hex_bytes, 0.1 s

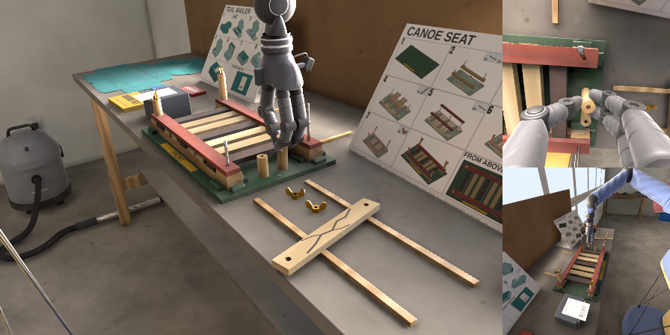R 35 343 840, 0 100 -1, 50 0 -86, 7, tips 0 -16 176, 15 13 178, -15 13 177. Base. Camera 1244, -3 43 90, 100 8 0

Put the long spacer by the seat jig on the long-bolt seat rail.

80180177A800800800FFF800800800800800800800800800800800800
